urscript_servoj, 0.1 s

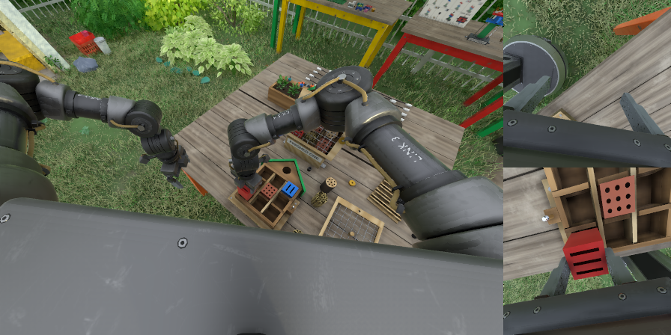R joints 84 -14 -116 95 -66 -8 52, 368 60 151, 0 0 -100, -55 -83 0, 53. L joints 88 48 -123 121 -60 -17 72, 391 325 160, 0 -1 -100, 100 7 0, 110. Torso joints 840. Base. Camera 115 8 777, 48 6 -88, 12 -99 0
servoj([1.4688, -0.2367, -2.0264, 1.6629, -1.1473, -0.1379, 0.9093]) # right
rq_move(132) # right
servoj([1.5413, 0.8406, -2.1402, 2.1064, -1.0512, -0.3045, 1.2560]) # left
rq_move(0) # left
set_torso([0.840])
set_base([0.000, 0.000, 0.0000])

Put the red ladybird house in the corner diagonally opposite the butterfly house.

servoj([1.4633, -0.2359, -2.0306, 1.6616, -1.1447, -0.1429, 0.9074]) # right
rq_move(155) # right
set_base([0.000, 0.000, 0.0001])
